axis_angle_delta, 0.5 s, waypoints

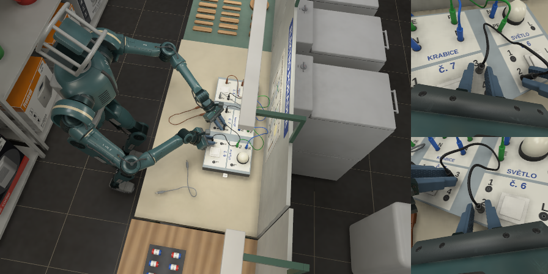R 644 -46 62, 61 36 -70, 51 -86 0, 23. L 689 52 61, 63 -37 -68, -50 -87 0, 23. Base. Camera 697 -827 1572, -5 47 -88, 99 17 3

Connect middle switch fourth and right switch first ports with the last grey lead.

right position: -1.0 -0.6 1.2; rotation: -0.65 0.74 -0.16 1.4
left position: -1.0 0.6 1.2; rotation: 0.65 0.76 -0.02 1.5
base: 0.0 0.0 0.0
